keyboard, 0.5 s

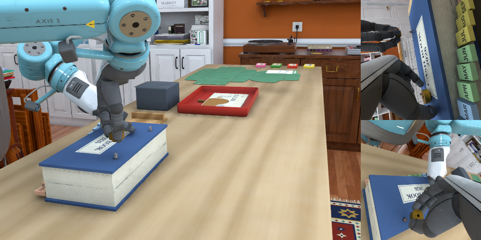R -114 189 608, 0 100 0, -35 0 94, 17, tips 14 30 124, 24 61 125, 7 64 125. L -124 224 764, 64 67 38, -54 3 84, 27, tips 15 -18 124, 15 -76 125, 6 -43 74. Base. Camera 309, -1 27 96, 100 2 0

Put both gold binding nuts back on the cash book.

R> x15 L> r7 k1 j2 middle 0 0 1
